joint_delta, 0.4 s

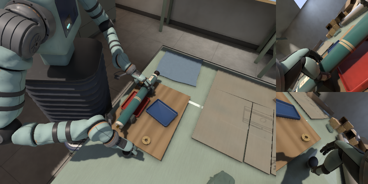R joints -22 32 -1 117 31 -66 53, 309 -382 65, 2 6 -100, 94 -35 -1, 50, tips 13 8 104, 18 70 105, 3 70 105. L joints 23 20 -67 96 -14 -53 80, 392 -43 71, 37 -20 -91, -79 45 -42, 39, tips 12 -13 104, 17 -64 105, 3 -65 105. Torso joints 330. Base. Camera 337 -618 753, 2 63 -78, 100 1 3

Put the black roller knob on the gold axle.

R507489488497462487498501t499500500i500500500m500500500 L500499500498499501501485t504461485i500527492m501515495 B500500500
